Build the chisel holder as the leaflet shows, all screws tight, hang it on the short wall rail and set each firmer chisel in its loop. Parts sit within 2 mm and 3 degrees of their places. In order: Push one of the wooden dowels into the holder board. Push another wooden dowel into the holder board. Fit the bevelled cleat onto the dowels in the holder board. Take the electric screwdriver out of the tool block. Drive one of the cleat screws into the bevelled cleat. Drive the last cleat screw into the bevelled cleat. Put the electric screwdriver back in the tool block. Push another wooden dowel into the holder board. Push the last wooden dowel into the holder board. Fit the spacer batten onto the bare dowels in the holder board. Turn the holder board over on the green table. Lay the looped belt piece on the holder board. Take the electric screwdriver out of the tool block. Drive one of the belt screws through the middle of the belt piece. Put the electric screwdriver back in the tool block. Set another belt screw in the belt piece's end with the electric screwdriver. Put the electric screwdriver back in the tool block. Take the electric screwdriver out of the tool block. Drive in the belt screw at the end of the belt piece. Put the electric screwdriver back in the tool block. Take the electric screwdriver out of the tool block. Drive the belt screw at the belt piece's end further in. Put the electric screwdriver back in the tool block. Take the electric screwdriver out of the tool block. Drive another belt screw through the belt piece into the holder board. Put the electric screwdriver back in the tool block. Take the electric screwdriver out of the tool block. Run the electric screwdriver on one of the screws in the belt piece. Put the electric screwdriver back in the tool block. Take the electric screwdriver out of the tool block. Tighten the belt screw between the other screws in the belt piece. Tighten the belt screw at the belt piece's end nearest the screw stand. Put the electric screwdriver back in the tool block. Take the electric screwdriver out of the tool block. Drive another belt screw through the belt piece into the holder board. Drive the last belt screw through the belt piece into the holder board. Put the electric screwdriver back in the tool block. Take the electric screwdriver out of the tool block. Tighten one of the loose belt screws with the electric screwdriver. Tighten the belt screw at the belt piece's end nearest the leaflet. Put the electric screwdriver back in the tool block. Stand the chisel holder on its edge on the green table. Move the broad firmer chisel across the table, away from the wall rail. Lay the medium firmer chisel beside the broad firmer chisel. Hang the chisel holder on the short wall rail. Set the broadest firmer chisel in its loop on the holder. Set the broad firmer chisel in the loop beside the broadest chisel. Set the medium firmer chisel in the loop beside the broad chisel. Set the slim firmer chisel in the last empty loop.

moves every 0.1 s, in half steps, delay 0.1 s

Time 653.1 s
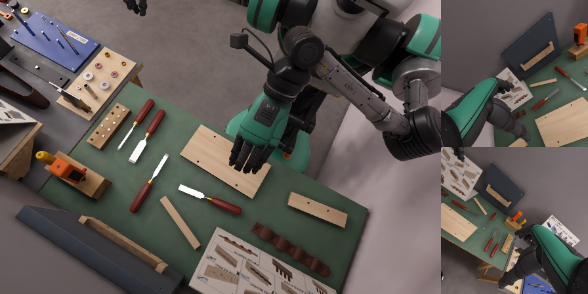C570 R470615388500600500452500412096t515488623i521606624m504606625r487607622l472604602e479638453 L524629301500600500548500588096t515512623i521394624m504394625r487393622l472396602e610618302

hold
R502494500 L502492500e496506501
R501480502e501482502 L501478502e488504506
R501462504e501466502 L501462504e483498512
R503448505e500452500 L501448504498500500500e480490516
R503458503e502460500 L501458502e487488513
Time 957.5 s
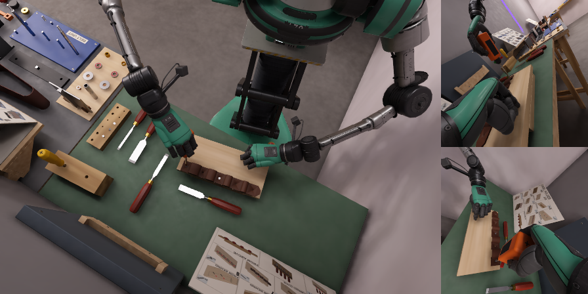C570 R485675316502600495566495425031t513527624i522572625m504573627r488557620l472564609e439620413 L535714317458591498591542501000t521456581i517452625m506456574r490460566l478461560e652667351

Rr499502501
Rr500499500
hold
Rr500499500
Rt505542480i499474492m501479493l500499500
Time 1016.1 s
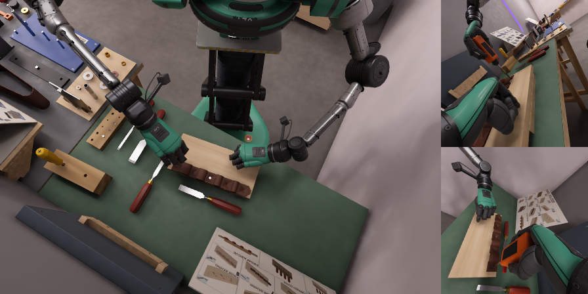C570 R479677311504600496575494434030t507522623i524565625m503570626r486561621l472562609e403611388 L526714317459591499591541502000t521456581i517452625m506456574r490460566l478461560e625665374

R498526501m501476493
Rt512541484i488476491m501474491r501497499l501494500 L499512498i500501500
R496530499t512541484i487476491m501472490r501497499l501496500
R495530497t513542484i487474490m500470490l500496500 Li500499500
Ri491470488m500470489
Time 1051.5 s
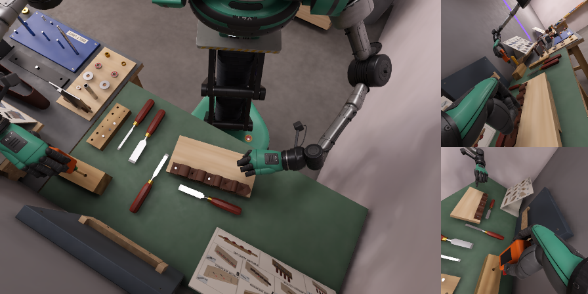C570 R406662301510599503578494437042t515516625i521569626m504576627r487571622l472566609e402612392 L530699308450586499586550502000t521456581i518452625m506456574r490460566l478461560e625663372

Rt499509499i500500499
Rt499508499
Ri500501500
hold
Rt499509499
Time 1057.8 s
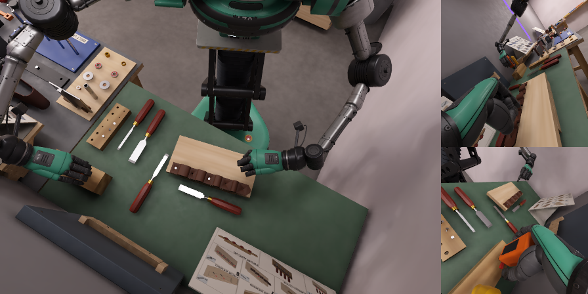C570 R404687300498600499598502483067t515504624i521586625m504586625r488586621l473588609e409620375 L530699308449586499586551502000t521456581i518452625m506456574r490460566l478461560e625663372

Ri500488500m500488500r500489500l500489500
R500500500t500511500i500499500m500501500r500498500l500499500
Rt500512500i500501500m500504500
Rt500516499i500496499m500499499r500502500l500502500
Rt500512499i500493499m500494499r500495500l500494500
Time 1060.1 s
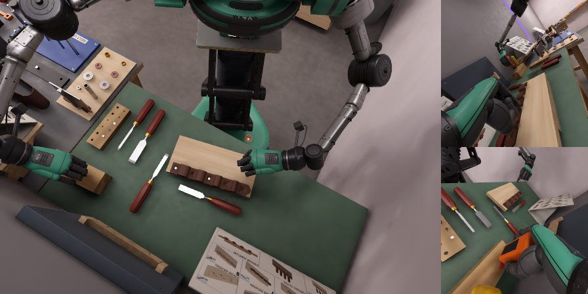C570 R404687300499600499598501483039t515520624i521573625m504573626r488570622l473568609e409620375 L530699308449586499586551502000t521456581i518452625m506456574r490460566l478461560e625663372

R499424498r500499500e492466506
R500400500t500505499i500493498
R500402502i500493499
R500436502t499504500
R500474500t499506499i500493499r500498499
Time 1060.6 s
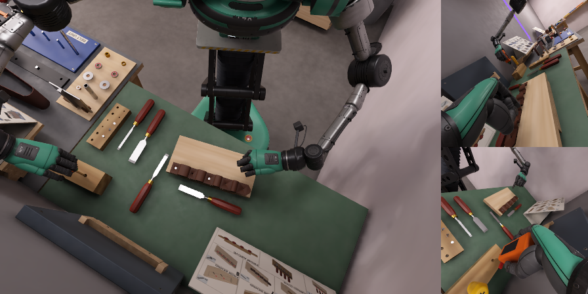C570 R403670299498600499598501482038t516519624i521573626m504573626r488570622l473568609e408614378 L530699308449586499586551502000t521456581i518452625m506456574r490460566l478461560e625663372

Rm500497499
Rt500506499i500495499r500499500
Rt500504500
Ri499496499
hold
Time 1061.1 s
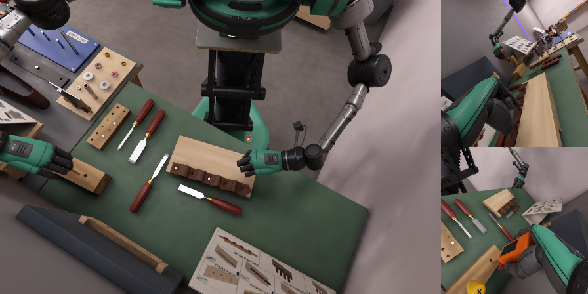C570 R403667299498600499598502482039t515518624i521572626m504572626r488569622l473568609e408613377 L530699308450586499586550502000t521456581i518452625m506456574r490460566l478461560e625663372

hold
R544500506500510500500t500504499i500497499m500498499 L490524518499500494500
R588504510500520498500t500503499 L479548536501500488500
R609502515499524498500t501504499r500499500 L473558547501500486500
R609502515499526498500t501508499i500496499e479496548 L476554544499500487500
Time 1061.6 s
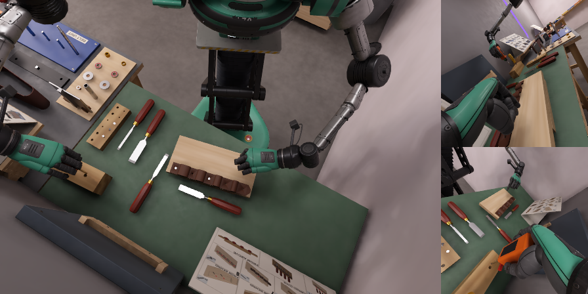C570 R412668300498600500597502476039t515517624i521571625m504571625r488569622l473568609e405613383 L528704311453588500588547502000t521456581i518452625m506456574r490460566l478461560e625663373

R609502515499526496500t501513498i500494499m500497499r500498500e485494540 L485534529500500492500
R609504515499526496500t500514498 L495514511
R610504513499526496500t500514498i500492499m500496499l500499500
R610504513499526496500t500512498r500498499
R608504513499526496500t500510499i500493499
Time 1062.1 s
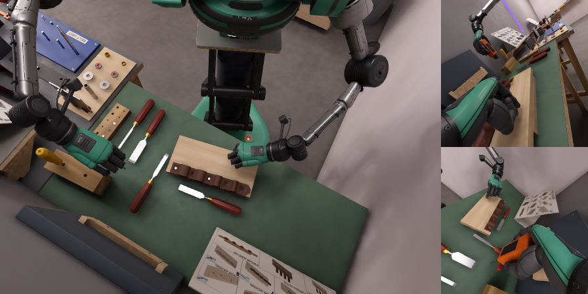C570 R440670303500600500589500454038t516519624i521571625m504571625r488568622l473568609e401613393 L525712317459591500591541502000t521456581i518452625m506456574r490460566l478461560e624665374

R607504515499526498500t500508499i500494499
R607504515499524498500t500506499i500495499m500497499r500499500
R604506514499524498500t500505499i500496499e508492475
R584516511499520496500t500504500m500498500e511492472
R560522508499514498500i500497500e507494479
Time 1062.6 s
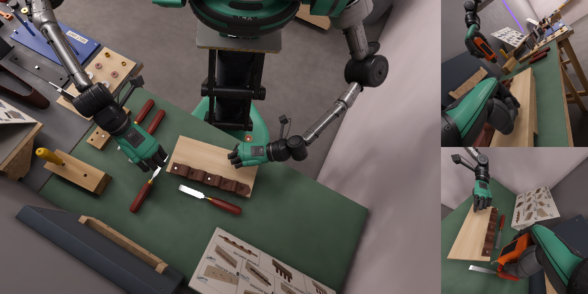C570 R468672307501600499576498435039t516517624i521571626m504571625r487568622l472567609e402612391 L525712317459591500591541502000t521456581i518452625m506456574r490460566l478461560e624665374

R532518505t500506499e506498485
Rt500505499
R500498502500502498500t499504499
hold
R500496500500500500500t499503499i500498499m500499499
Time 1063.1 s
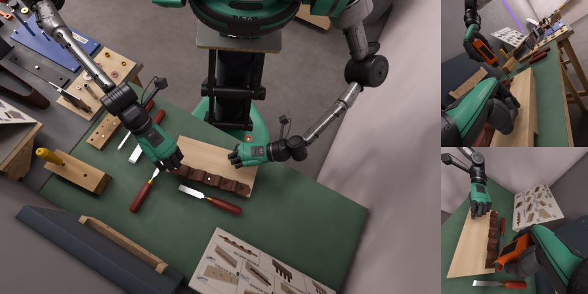C570 R476676308502600498572497431039t516517624i521571626m504571626r487568622l472567609e403612387 L525712317459591500591541502000t521456581i518452625m506456574r490460566l478461560e624665374

Rt500503500
hold
Rt501508500i500497500
R500498502t501513498i499495499m500498500r500499500
R500500500496500499500t501511498r500498500
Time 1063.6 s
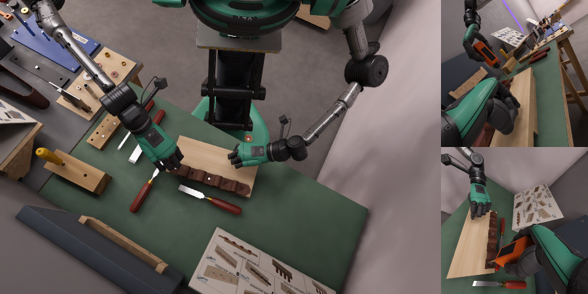C570 R476675307502600498572497431039t515517625i521571626m504571625r487567622l472567609e403612387 L525712317459591500591541502000t521456581i518452625m506456574r490460566l478461560e624665374

R500500498t500508499r500499500l500498500
R502500499496500499500t500506499i500495499
R502500500t500505499i500496499r500498499
Rt500505500
hold
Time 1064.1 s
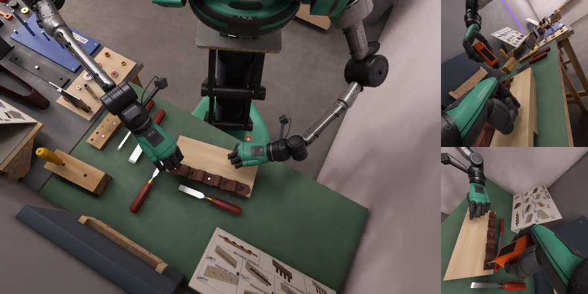C570 R476676307503600496572495431039t515517624i521571625m504571626r487567622l472565609e403612388 L525712317459591500591541502000t521456581i518452625m506456574r490460566l478461560e624665374

Rt500507499
hold
hold
L500466500
R500494500 L500438498
R500472500t500508499i500496499m499497499 L506438491500500502500
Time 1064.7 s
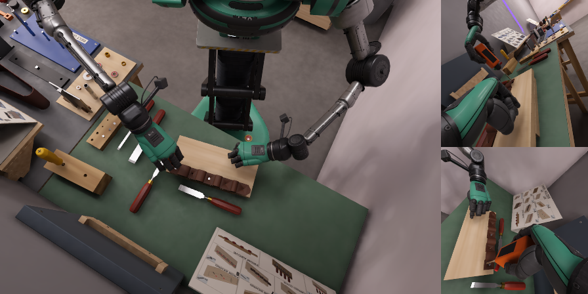C570 R476676307503600496572495431039t515517624i521570625m504571626r487567621l472565609e403612388 L525707317459591500591541502000t521456581i518452625m506456574r490460566l478461560e624664374

R500450500 L513458480499500506500
R500458500 L525474463499500512500
R500482500 L533484448500500518500
L523494462501500515500
L510498484
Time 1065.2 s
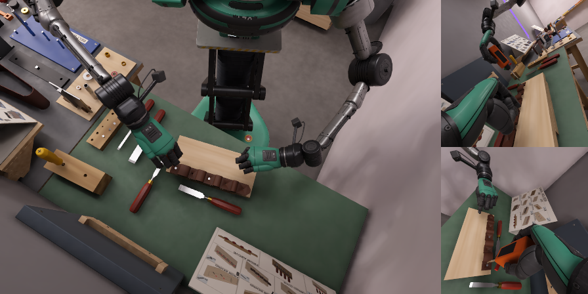C570 R476669307503600496572495431038t515517624i521570625m503570625r487567621l472565609e403611389 L530699309450587499587550502000t521456581i518452625m506456574r490460566l478461560e625662372

hold
R500496502 L500498502
hold
hold
hold
R478478497
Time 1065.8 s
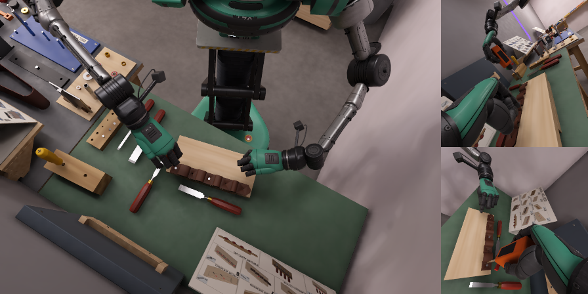C570 R476669307503600496572495431038t515517624i521570625m503570625r487567621l472565609e403611389 L530699308450586499586550502000t521456581i518452625m506456574r490460566l478461560e625663372

R452464495500498500500
R420468490498496501500
R398484489
R388492486499496504500
R389494485499496504500
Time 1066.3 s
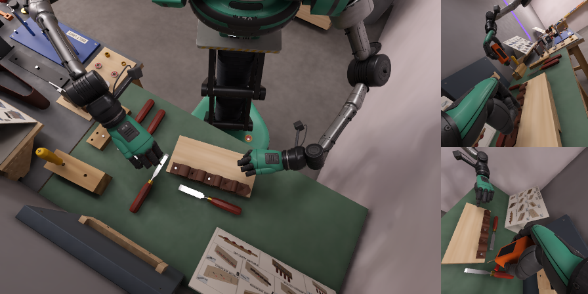C570 R461664305502600495573495432038t516517624i521570625m503570625r487567621l472565609e401612396 L530699308450586499586550502000t521456581i518452625m506456574r490460566l478461560e625663372

R389494485499496504500
R387494484499496504500
R384494486497496503500
R386494488
R386496488499496504500e500494490
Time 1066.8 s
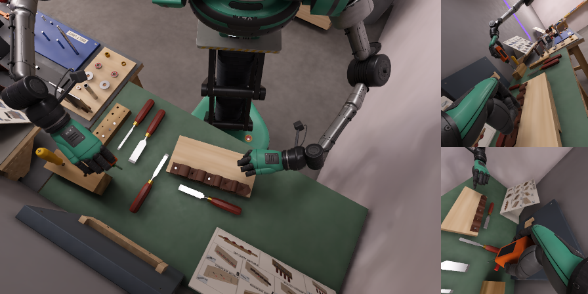C570 R431663301500600493576496435038t516517624i521570625m503570625r487567621l472565609e399613401 L530699308450586499586550502000t521456581i518452625m506456574r490460566l478461560e625663372

R390498487499496504500e503492480
R412508488497496503500e503496478
R438522494e502500482
R468516497
R490504500
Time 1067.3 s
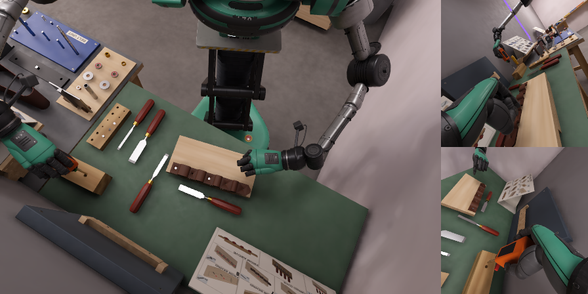C570 R406665298499600492578496437038t516517624i521570625m503570625r487567621l472565609e400613397 L530699308450586499586550502000t521456581i518452625m506456574r490460566l478461560e625663372

hold
hold
Rt499508499m501497499
hold
hold
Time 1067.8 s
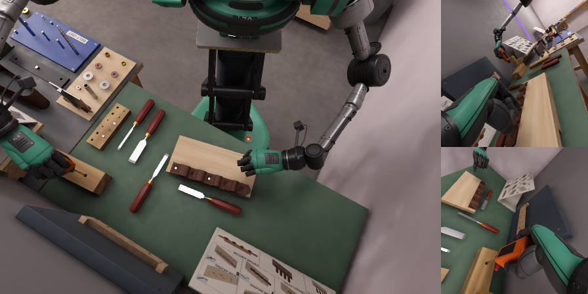C570 R405666298498600492578496437038t515517624i521570625m504570625r487567621l472565609e400613396 L530699308450586499586550502000t521456581i518452625m506456574r490460566l478461560e625663372

R500504502
R498510501
R498518501
R500520500
R500514500
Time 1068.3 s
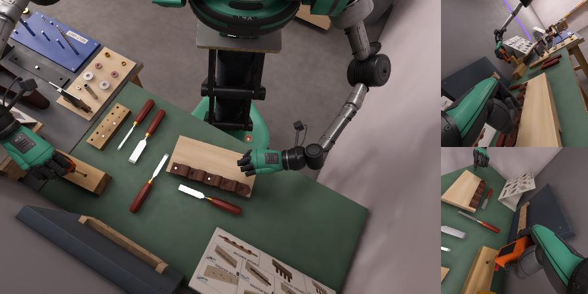C570 R404668298498600492578496437038t515517624i521570625m504570625r487567621l472565609e400613396 L530699308450586499586550502000t521456581i518452625m506456574r490460566l478461560e625663372

hold
R501498502
hold
hold
R500518500
